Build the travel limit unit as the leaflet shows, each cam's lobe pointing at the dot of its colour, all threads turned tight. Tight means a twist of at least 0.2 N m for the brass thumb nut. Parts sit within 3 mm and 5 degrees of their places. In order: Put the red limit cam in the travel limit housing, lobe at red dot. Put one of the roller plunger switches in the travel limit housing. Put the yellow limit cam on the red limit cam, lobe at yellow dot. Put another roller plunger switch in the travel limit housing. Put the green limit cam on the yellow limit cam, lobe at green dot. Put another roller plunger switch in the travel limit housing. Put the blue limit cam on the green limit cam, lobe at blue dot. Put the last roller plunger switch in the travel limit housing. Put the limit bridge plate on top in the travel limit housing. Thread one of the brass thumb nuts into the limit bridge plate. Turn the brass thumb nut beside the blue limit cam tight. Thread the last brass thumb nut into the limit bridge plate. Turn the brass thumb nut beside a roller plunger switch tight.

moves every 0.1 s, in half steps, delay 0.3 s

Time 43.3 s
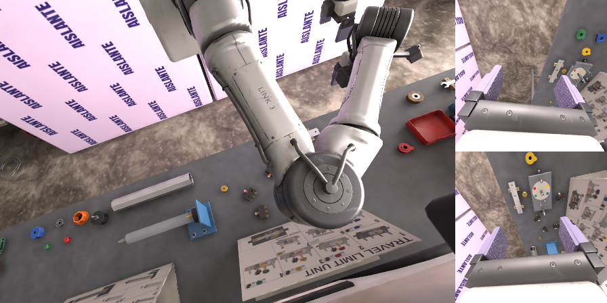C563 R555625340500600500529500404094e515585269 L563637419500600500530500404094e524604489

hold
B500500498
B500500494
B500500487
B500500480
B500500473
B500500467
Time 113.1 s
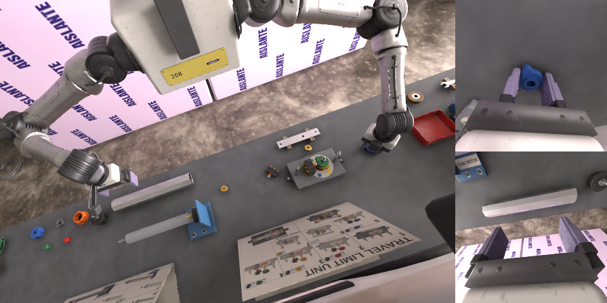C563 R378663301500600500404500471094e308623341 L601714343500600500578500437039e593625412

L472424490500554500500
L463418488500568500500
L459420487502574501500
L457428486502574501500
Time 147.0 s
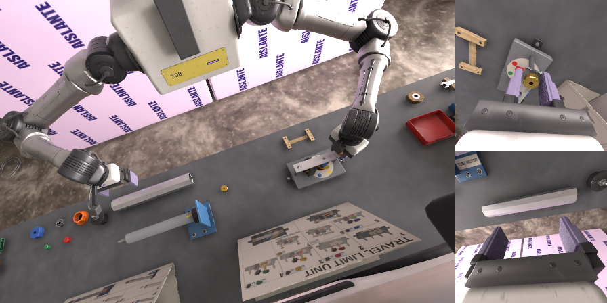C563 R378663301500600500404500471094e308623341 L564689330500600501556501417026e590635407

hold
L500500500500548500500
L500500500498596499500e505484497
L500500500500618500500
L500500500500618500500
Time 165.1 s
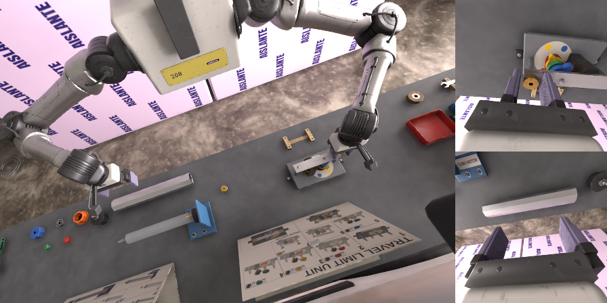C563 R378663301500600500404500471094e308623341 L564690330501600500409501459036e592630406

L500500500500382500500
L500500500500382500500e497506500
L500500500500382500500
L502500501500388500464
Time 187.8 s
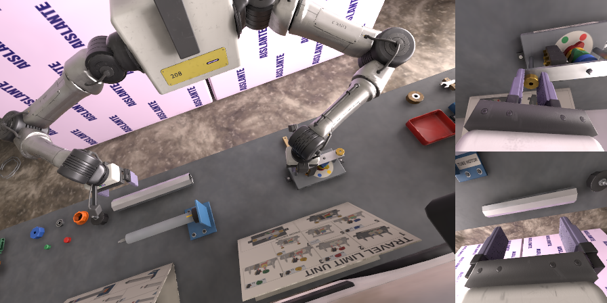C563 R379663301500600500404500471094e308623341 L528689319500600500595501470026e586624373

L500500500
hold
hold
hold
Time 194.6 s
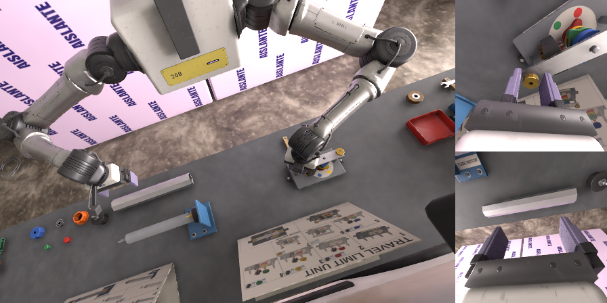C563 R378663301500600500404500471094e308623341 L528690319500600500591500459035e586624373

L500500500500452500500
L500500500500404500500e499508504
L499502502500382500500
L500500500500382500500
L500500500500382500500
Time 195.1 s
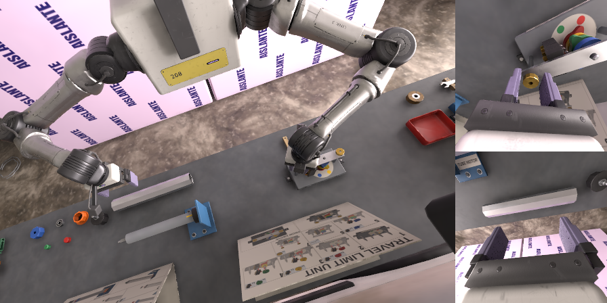C563 R378662301500600500404500471094e308623341 L528690319500600500600500502035e586625374

L500500500500382500500
L500502500500382500500
L500500500500382500500
L500500500500380500500
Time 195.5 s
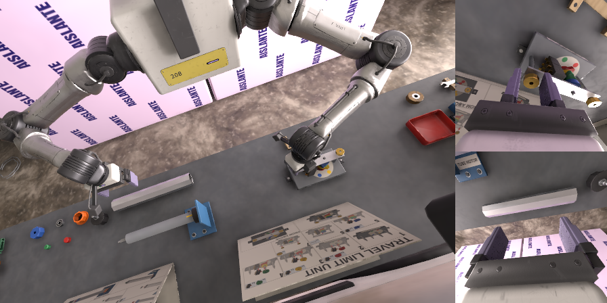C563 R378663301500600500404500471094e308623341 L528690319499600500563501577035e585629376

L499500502500380500500e496514505
L500500500500382500500
L501500498500382500500
L500500500500382500500
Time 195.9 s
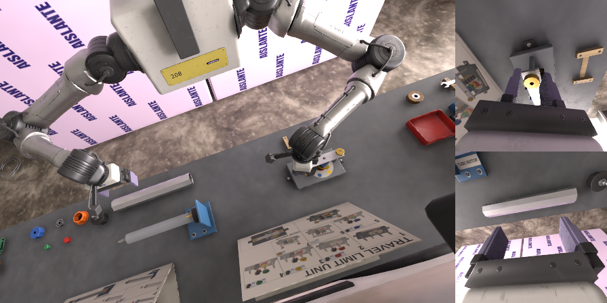C563 R378663301500600500404500471094e308623341 L528690319500600499481500598035e584633377

L499500502500382500500
L499500502500382500500
L500502500500382500500
L500500500500382500500
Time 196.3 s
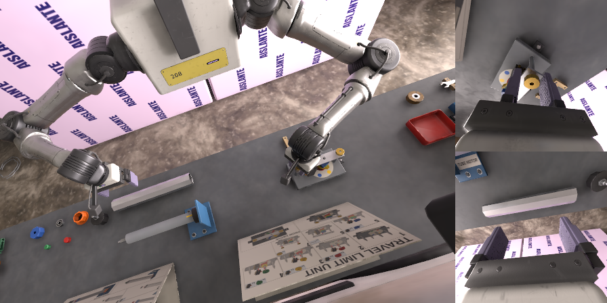C563 R378662301500600500404500471094e308623341 L528690319500600499413500549035e583638379

L500500500500382500500e492518507
L500500500500382500500
L501500498500382500500
L500500500500382500500
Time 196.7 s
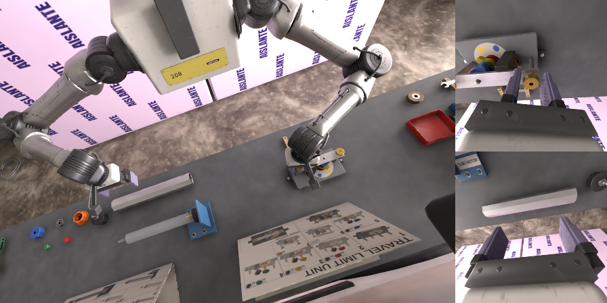C563 R378662301500600500404500471094e308623341 L528690319501600500406500466035e581643381

L500500500500382500500
L500500500500382500500
L500502500500390500465e487524507
L500502500500426500500
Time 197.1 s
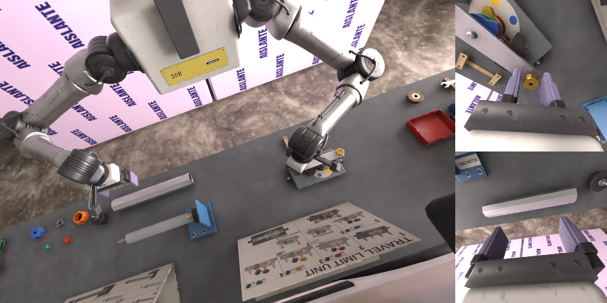C563 R378663301500600500404500471094e308623341 L528690319500600500465501406035e578648383

L500500500500464500500
hold
hold
hold
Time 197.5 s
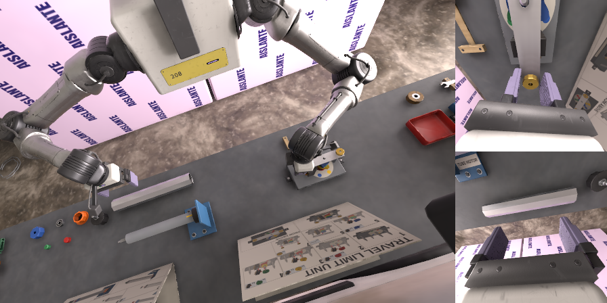C563 R379663301500600500404500471094e308623341 L528690319500600501511501401026e576652384

hold
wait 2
L498500499500548500500
L498500499500596500500
L498500499500616500500
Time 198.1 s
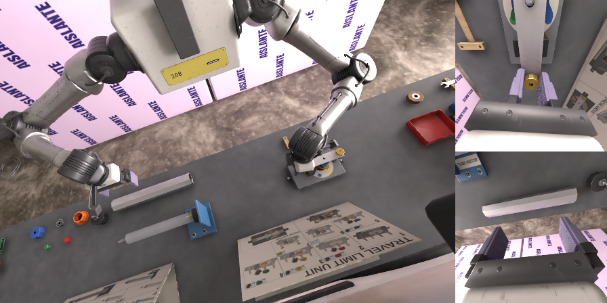C563 R379663301500600500404500471094e308623341 L528690319500600501510501401026e576652384

L498500499499618502500
L498500499499620502500
L500500500500620500500e516468490
L500500500500618500500
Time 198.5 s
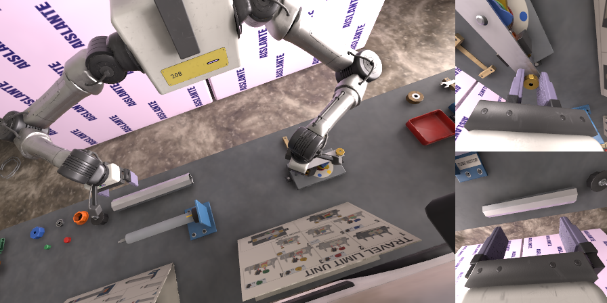C563 R379663301500600500404500471094e308623341 L528690319501600500438501421026e579647382

L500500500500618500500
L500500500500618500500
L500500500500618500500
L500500500500620500500
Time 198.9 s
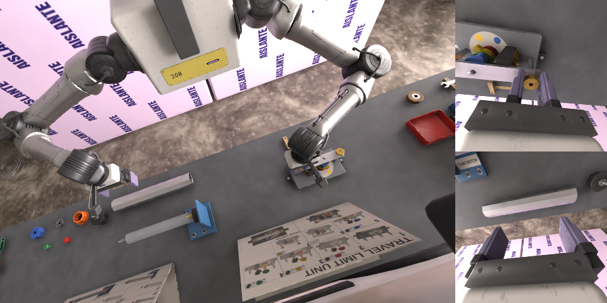C563 R378663301500600500404500471094e308623341 L528690319501600500400501508026e581641380

L500500500500620500500
L502500501500618500500e508472491
L503500500500618500500
L503500500500618500500
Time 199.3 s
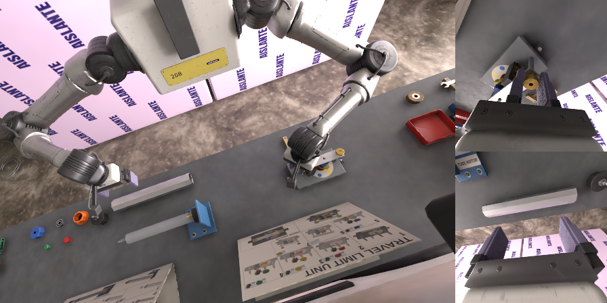C563 R378663301500600500404500471094e308623341 L527690319500600499442501581026e583637379

L503500500500618500500
L501500498500620500500
L501500498500620500500
L501500498500620500500
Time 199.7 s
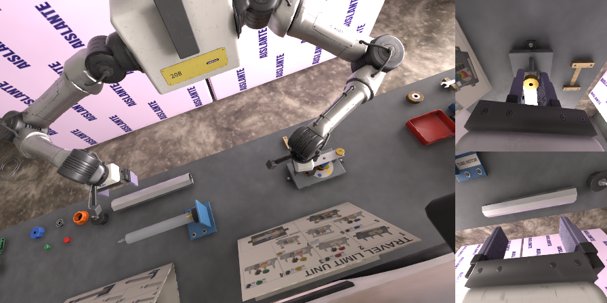C563 R378663301500600500404500471094e308623341 L527690319499600500524501597026e584632377

L501500498500618500500
L501500498500618500500
L501500498500618500500e503476487
L501500498500618500500
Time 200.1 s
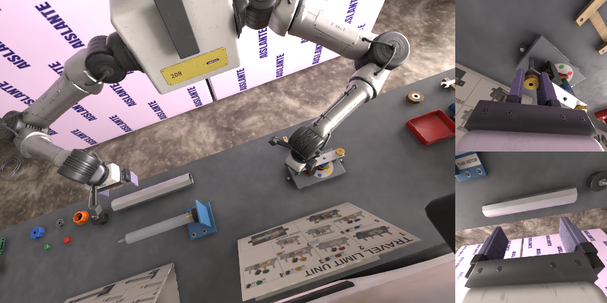C563 R378663301500600500404500471094e308623341 L527690319499600500584501554026e585629375

L501500498500612500510
L500500497500576500500
L500500497500536500500
L500500497500512500500
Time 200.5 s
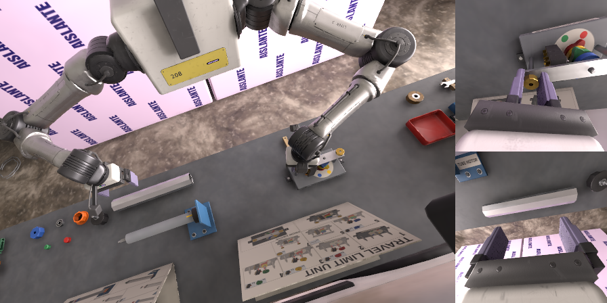C563 R378663301500600500404500471094e308623341 L528690319500600501596501472026e586624373

hold
hold
hold
hold
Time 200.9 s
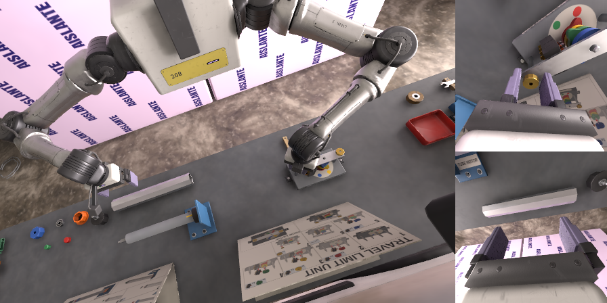C563 R378662301500600500404500471094e308623341 L528690319500600501590501456036e586624373

hold
L500500500500452500500
L500500500500404500500
L500500500500382500500
L500500500498380499500
L500500500498382499500
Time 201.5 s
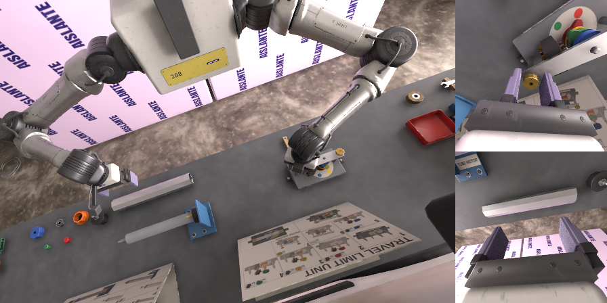C563 R378663301500600500404500471094e308623341 L528690319499600501598501478036e586625373

L500500500500382500500e498514506
L500502500500382500500
L500500500500382500500
L499500502500382500500
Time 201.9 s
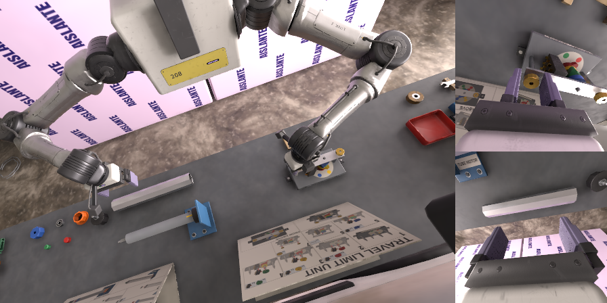C563 R378663301500600500404500471094e308623341 L528690319500600500580500560036e585629375

L500500500500382500500
L500500500500382500500
L500500500500382500500e495516506
L500502500500382500500
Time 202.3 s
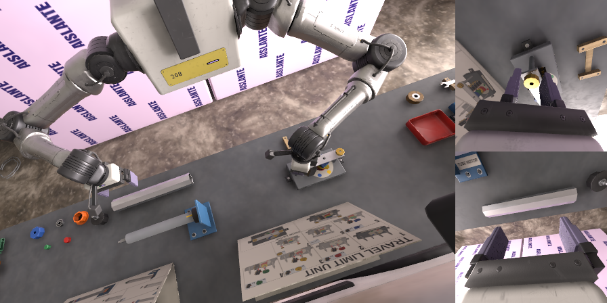C563 R378663301500600500404500471094e308623341 L528690319500600500506500600036e584633377

L500500500500382500500
L500500500500382500500
L500500500500382500500
L500500500500382500500
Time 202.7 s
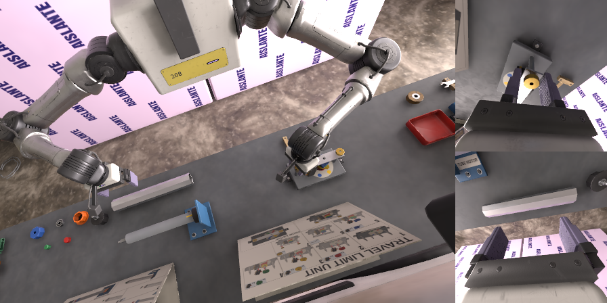C563 R378662301500600500404500471094e308623341 L528690319500600500428500569036e583638379

L500500500500380500500e492520507
L500500500500382500500
L500500500500382500500
L500502500500382500500
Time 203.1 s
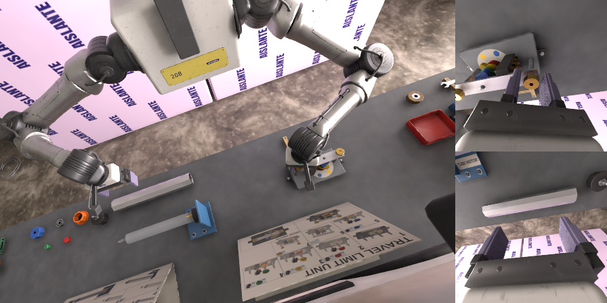C563 R378663301500600500404500471094e308623341 L528690319500600500401500490036e581643381

L500502500500382500500
L500500500500382500500e487524510
L500500500500388500464
L500500500500424500500
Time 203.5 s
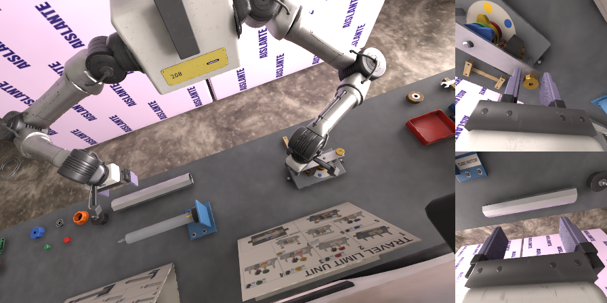C563 R378663301500600500404500471094e308623341 L528690319500600500443500418036e578648383

L499500502500466500500
L500500500498490499500
hold
hold
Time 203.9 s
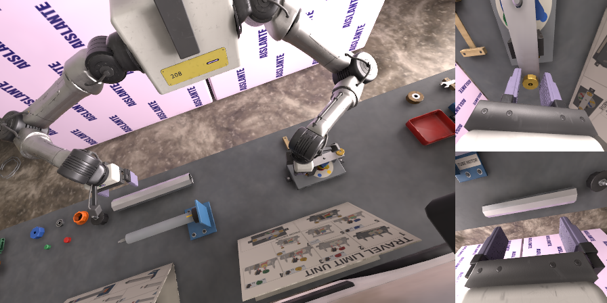C563 R378663301500600500404500471094e308623341 L528690319500600501507501400028e576652384

L500500500500500500500
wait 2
L500500500500550500500
L501500498500598500500
L501500498500618500500
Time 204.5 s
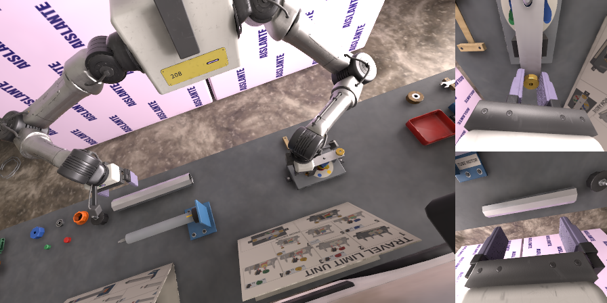C563 R378663301500600500404500471094e308623341 L528690319500600500505500400026e576652384

L500500500500618500500
L500500500500618500500e516468487
L500500500500620500500
L500500500500620500500
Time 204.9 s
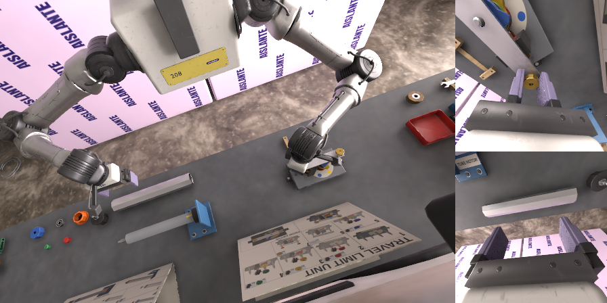C563 R378663301500600500404500471094e308623341 L528690319500600500428500431026e579647382

L500500500500620500500
L500500500500620500500
L501500498500620500500
L501500498500620500500
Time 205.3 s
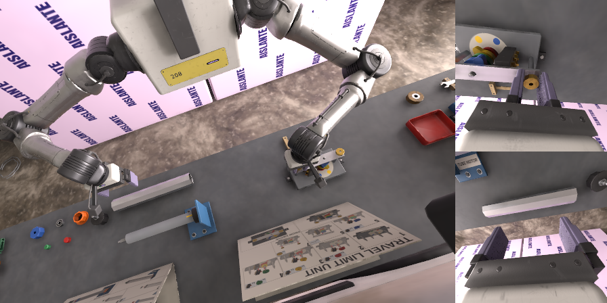C563 R378663301500600500404500471094e308623341 L528690319500600500400500500026e582641380

L501500498500620500500e509472489
L501500498500620500500
L501500498500620500500
L501500498500618500500
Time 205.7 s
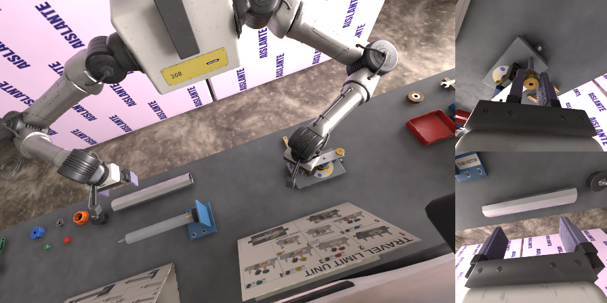C563 R378663301500600500404500471094e308623341 L528690319500600500436500577026e583636378

L501500498500618500500
L501500498500620500500
L501500498500620500500
L501500498500620500500e503478490
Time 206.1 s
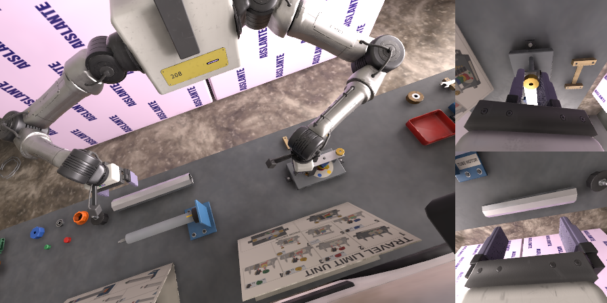C563 R378663301500600500404500471094e308623341 L528690319500600500517500598026e584632377

L501500498500620500500
L501500498500620500500
L501502498500620500500
L501502498500622500500
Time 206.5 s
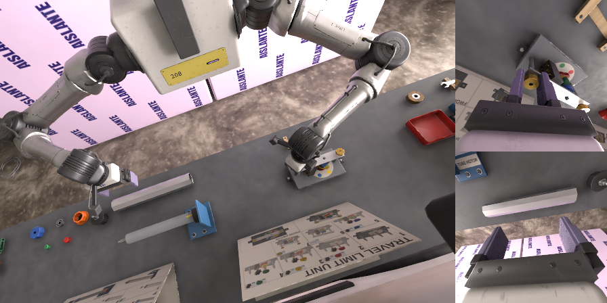C563 R378663301500600500404500471094e308623341 L528690319500600500587500550026e585628375

L500500500500614500500
L502500501500572500500
L502500501500530500500
hold
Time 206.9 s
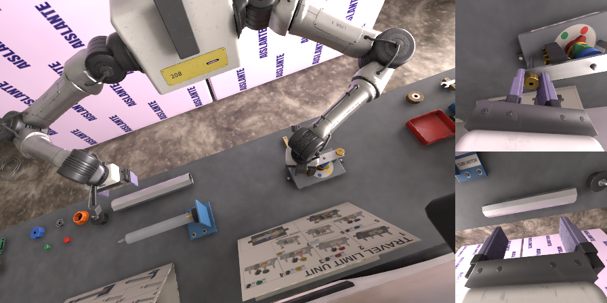C563 R378663301500600500404500471094e308623341 L528690319500600500595500468026e586625373

hold
hold
L500500500500502500510
L500500500500502500509e501492496
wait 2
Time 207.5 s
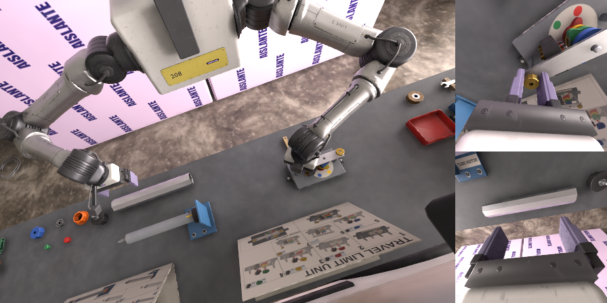C563 R378663301500600500404500471094e308623341 L528690319500600500590500456026e586624373

L500500500500500500500
hold
hold
hold
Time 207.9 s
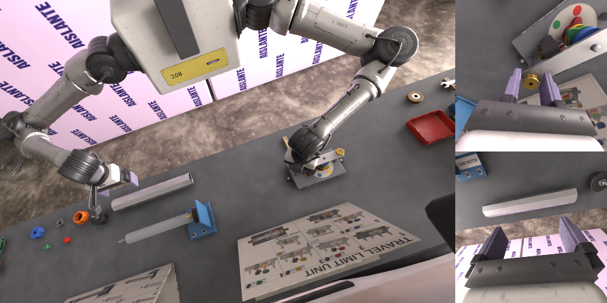C563 R378663301500600500404500471094e308623341 L528690319500600500590500456035e586623372

L499480502
L499456504500500500540
L496432517500500500540
L491420534500500500540
L483420553500500500540
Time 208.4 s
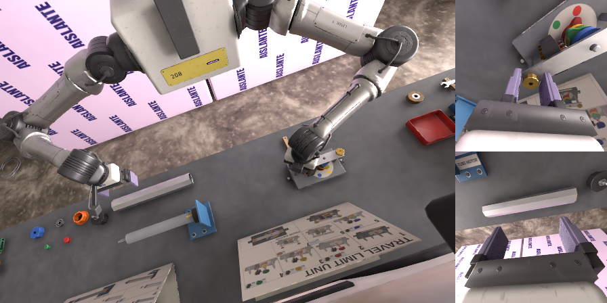C563 R378662301500600500404500471094e308623341 L527686319500600500590500456035e586621373

L481426565500500500540
L484442559501500498540
L488456544503500500533
L491474524
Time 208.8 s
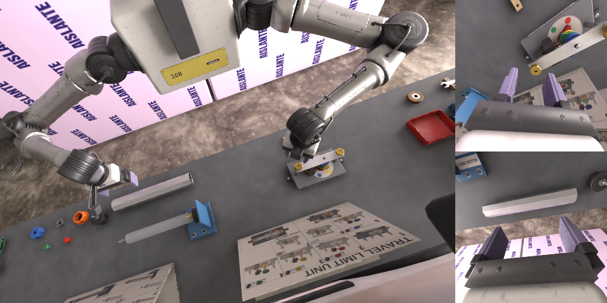C563 R378663301500600500404500471094e308623341 L525670329500600499590500456061e590615378

L496488512
hold
L499498502
hold
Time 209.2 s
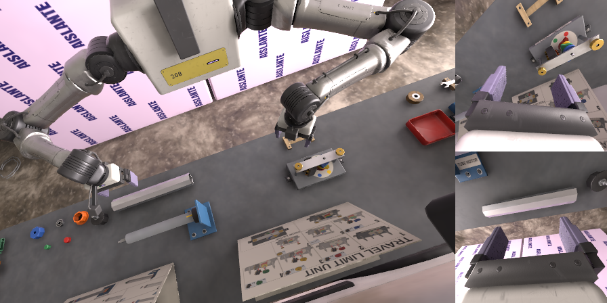C563 R378663301500600500404500471094e308623341 L523663335500600500590500456094e591612380

hold
hold
hold
hold
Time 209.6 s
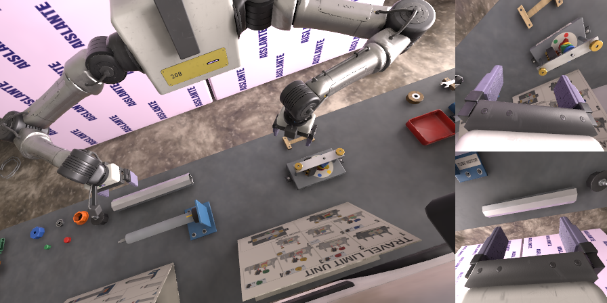C563 R378663301500600500404500471094e308623341 L523663336500600501590500456094e591612380

hold
hold
hold
hold
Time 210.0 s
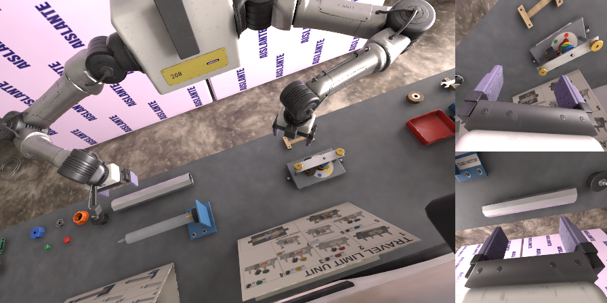C563 R378663301500600500404500471094e308623341 L523663336500600501590500456094e591612380

done
